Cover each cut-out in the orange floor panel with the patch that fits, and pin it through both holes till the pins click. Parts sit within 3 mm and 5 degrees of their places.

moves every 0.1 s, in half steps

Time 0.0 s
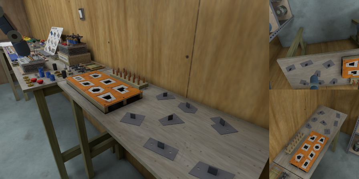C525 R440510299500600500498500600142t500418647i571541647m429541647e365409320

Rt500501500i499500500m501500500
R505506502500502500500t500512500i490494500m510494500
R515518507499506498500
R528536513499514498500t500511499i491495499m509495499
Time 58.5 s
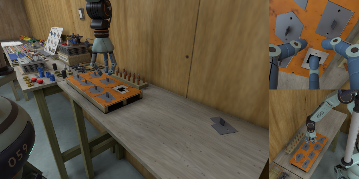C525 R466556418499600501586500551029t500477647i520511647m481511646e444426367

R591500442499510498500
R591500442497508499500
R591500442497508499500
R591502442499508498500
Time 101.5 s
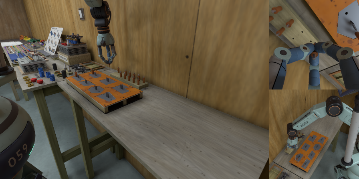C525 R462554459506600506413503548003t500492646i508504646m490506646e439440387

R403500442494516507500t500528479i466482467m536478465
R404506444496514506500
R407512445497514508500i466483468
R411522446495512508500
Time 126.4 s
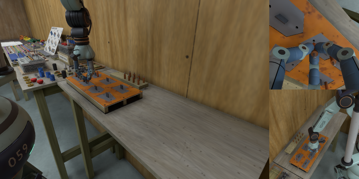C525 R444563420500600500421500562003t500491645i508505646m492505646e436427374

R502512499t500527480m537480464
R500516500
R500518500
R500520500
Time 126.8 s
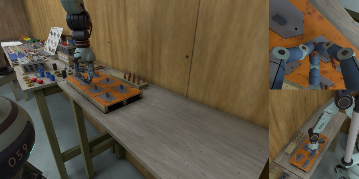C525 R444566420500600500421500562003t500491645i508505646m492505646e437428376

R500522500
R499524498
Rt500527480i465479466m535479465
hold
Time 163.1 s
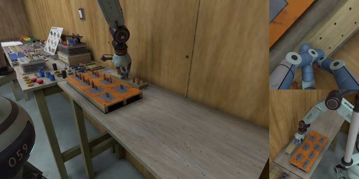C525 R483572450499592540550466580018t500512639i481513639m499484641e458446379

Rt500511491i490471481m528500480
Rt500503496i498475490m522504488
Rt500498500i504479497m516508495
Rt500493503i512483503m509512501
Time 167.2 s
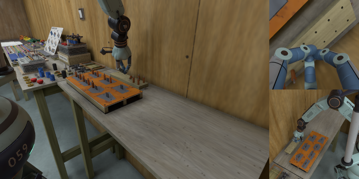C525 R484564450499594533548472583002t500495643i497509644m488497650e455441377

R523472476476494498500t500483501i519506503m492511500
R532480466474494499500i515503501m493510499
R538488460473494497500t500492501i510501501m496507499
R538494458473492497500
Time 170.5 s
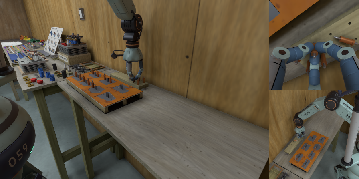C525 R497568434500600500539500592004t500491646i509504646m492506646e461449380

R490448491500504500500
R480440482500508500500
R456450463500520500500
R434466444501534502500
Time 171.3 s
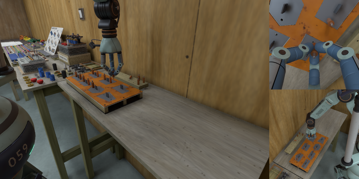C525 R473556413501600500581499559003t500491646i508505646m491506646e448426365

R424516435501550502500
R431524443499538503500t500524484
R455530461499524503500t500522486i473486478m527482477
R478530481500512500500t500517490i478489484m522485483
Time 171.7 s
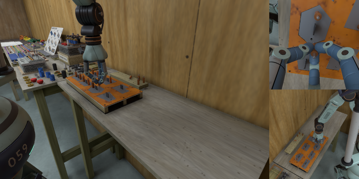C525 R460561403500600500593500537003t500491646i508505646m491506646e444423362

R493520492
hold
R501500502499500503500
hold
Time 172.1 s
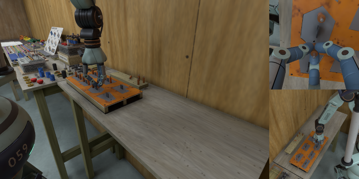C525 R460563402500600500593500537004t500491646i508505646m491506646e444424363

hold
R501502497
R502504495
R501510497
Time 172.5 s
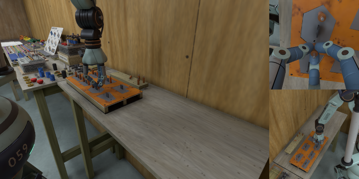C525 R460564402500600500593501537004t500491646i508505646m491506646e445424364

R500516500
R500520500
R499522498
R500526500t500520488i475487481m524483480
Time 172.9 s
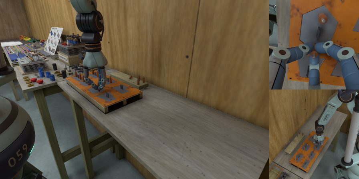C525 R460567402500600500593500537003t500491646i508505645m491505646e446426366

R500528500t500522486i473486479m527481478
R500526500500500500500t500525483i471483475m530482474
Rt500524484
hold
hold
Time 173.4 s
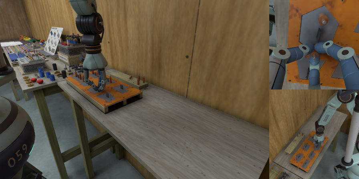C525 R460568402500600500593500537003t500492645i508504645m492506646e447427366

R500506500
R500496500
hold
R500498500t500522486i473485479m528483478
Rt500523485i472484477m529482476
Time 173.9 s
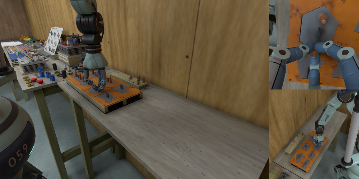C525 R460567402500600500593500537003t500491646i509505646m491506646e447426366

Rt500521487i474486480m527484479
Rt500514492i482490488m519488487
R500500500t500505498i494496497m507496497
R500502500t500499500i501500500m499500500
R500500500t500497500i502501500m498501500
R500498500t500496499i504502499m496502499
R498484501t500492500i507505500m493504500
R500466500m493503500
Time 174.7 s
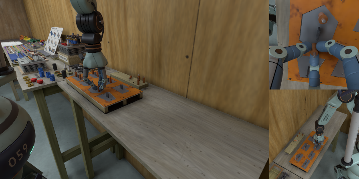C525 R460566402500600500593500537013t500486646i513507646m487508646e446425365

R506448504i504503501m496502501
R516436513500498500500m498500500
R539444535500492500500
R561462554500486500500
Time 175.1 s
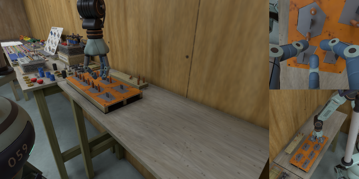C525 R464554405500600501592500539023t500481647i517510646m483510647e443420359

R574480566498478501500
R578490571499472498500
R577500569499472498500
R577506569500472500500
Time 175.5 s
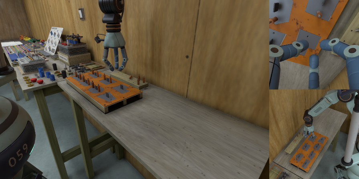C525 R479551418500600500585500553023t500481647i517510647m483510647e449428366

R580512570502470499500
R577518569501470497500
R571528563501472497500
R562534556502476499500
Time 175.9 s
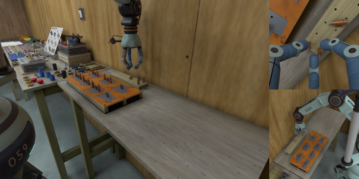C525 R497555435500600500569501572023t500481647i517510647m483510647e458442376

R542534538502482499500
R522530519501490497500
R509518507501496497500
hold
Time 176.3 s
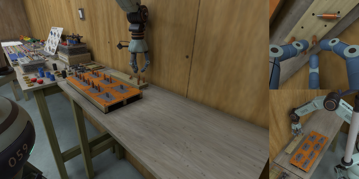C525 R503561440500600500562500578023t500481647i517510647m483510647e461451380

R500500500
hold
R500502500
R500510500
R502522499
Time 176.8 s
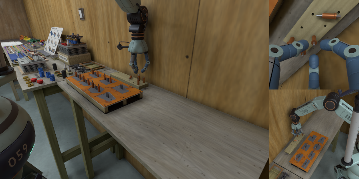C525 R504562440500600500562500578023t500481647i517510647m483510647e461451381

R502534499
R500538500t500505500i496498500m504498500
R501532502
R500522500t500505500i496497500m504498500
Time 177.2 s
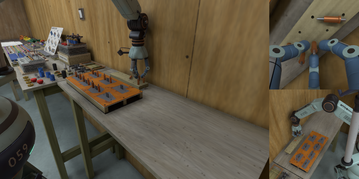C525 R504569440500600500562500578017t500484647i515509647m485508647e463455382

R500510500t500505500i496497500m505498500
Rt500505500i496497500m504498500
Rt500505500i495498500m504497500
Rt500505500i495498500m505497500
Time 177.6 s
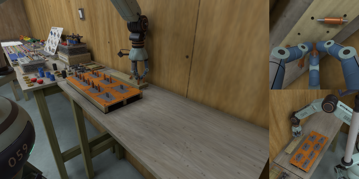C525 R504570440500600500562500578009t500489647i511506647m489507647e463456383

Rt500501499i499500499m501499499
Rt500510494i488492492m513492491
R500500500t500519488i476486482m525486481
R502486499t500525483i469482474m531482473
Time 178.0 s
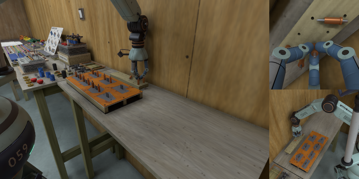C525 R504570440500600500562500578005t500491646i509505646m490506646e463456383

R499468498t500522486i473484478m528484478
R493450492t500517489i479488484m522487484
R482444481498498501500t500517490
R463452458498496501500
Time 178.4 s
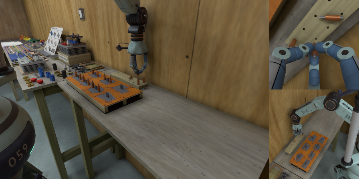C525 R502561438500600500562500579003t500491646i509505646m491506646e461449379

R444470436500494500500
R433484425500492500500t500518489i477487483m523486483
R430496422499490503500t500517490i478487484m522487484
R431510425499490503500t500519488i476486481m525485481
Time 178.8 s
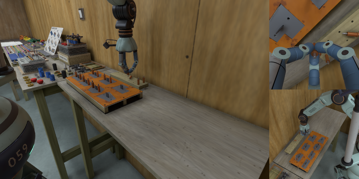C525 R489557423500600500557500582003t500491646i509505646m491506646e454434370

R441520435498492501500t500522486i473484478m527484478
R460526457t500521487i474485480m526485480
R481528479500498500500t500518489i477487483m523486483
R493518492t500517490i479488484m522487484
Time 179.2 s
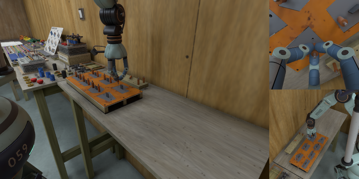C525 R479562413501600500554499584003t500491646i509505646m491506646e452430367

R499506498
R500500500499500503500
hold
hold
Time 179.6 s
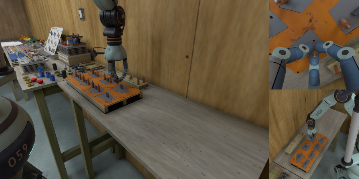C525 R479563413500600500553500585003t500491646i509505646m491506646e452431367

R500504500
R500508500
R500512500
R500516500
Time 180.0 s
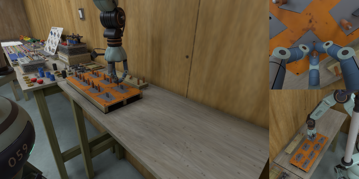C525 R479564413500600500553500585003t500491646i509505646m491506646e453432368

R500518500
R500520500t500518489i477487483m523486483
R500526500t500521487i475485480m526484480
R500530500t500523485i472484477m528483477
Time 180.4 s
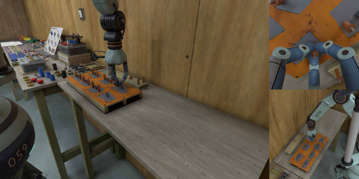C525 R479567413500600500553500585003t500492646i508505645m491505646e454433369

R500528500500500500500t500524484i471483475m530483475
R500520500
hold
hold
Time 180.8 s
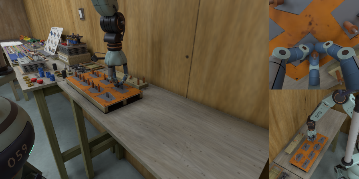C525 R479568412500600500554499584003t500492645i508505645m491505645e454434370

R500508500
R500498500
R501496502
hold
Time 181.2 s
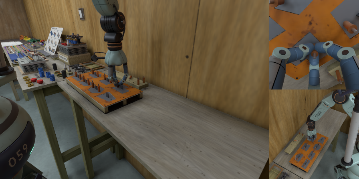C525 R479567412500600500554500584003t500492646i508505645m491505646e454433369

hold
R500500500t500513493i484491490m516490490
Rt500500499i499500500m501500500
Rt500498500i502501500m498501500
R500496500t500496500i503502500m497502500
R498482501t500492500i506504500m494504500
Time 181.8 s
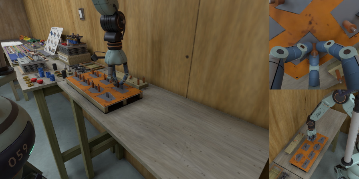C525 R479567412500600500553500584009t500488646i511506646m489507646e454433369

R501464502t500491500i507504500m494504500
R508446505t500494500i505503500m496502500
R522438513500504500500
R551456532500510500500
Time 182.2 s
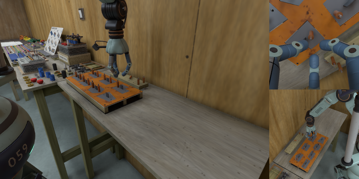C525 R482556414500600500554500584022t500481646i517510646m484510646e451428365

R577484550500516500500
R587512555498520501500
R581526551500524500500
R556532535502518499500
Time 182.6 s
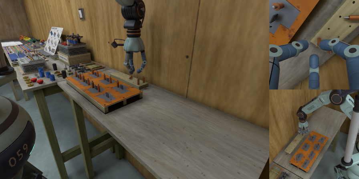C525 R499557425499600500566501575023t500480646i517510646m483510646e459439371

R530532518501512497500
R512520508
hold
R500500500500500500500
hold
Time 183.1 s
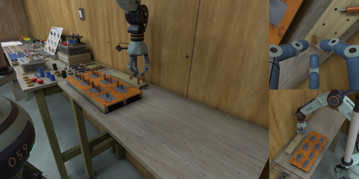C525 R503561428500600500570500571023t500480646i517510646m483510646e461444374

hold
R499510498
R499522498
R500534500
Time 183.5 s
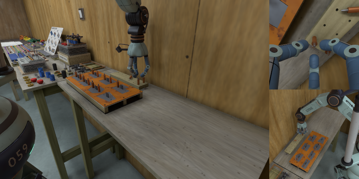C525 R503563427500600500570500571023t500480646i517510646m483510646e462445374

R500538500t500504500i497498500m504498500
R500532500
R500522500m504498500
R500510500t500504500i497498500m504497500
